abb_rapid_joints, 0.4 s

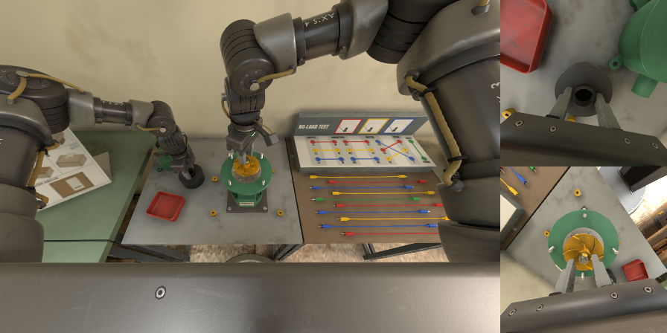R joints 113 -2 -105 103 -70 19 135, 444 13 263, 0 0 -100, -87 50 0, 30. L joints 94 30 -125 97 -56 0 66, 519 263 61, 0 0 -100, 100 0 0, 43. Torso joints 723. Base. Head 0 55. Camera 122 0 668, 57 0 -82, 0 -100 0
T_ROB_R: MoveAbsJ [113.2,-1.6,-104.8,102.6,-69.7,19.2,134.5], vmax, fine, tool0;
T_ROB_R: g_MoveTo 30.1;
T_ROB_L: MoveAbsJ [94.0,29.9,-125.3,96.6,-56.4,-0.1,65.8], vmax, fine, tool0;
T_ROB_L: g_MoveTo 43.2;
Set_torso [723.3];
Set_base [0.0,0.0,0.0];
Set_head [-0.1,55.0];

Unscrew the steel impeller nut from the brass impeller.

T_ROB_R: MoveAbsJ [111.7,-1.8,-105.6,102.5,-69.2,17.7,133.9], vmax, fine, tool0;
T_ROB_L: MoveAbsJ [93.9,30.0,-125.3,96.7,-56.3,-0.3,65.8], vmax, fine, tool0;
T_ROB_L: g_MoveTo 33.3;
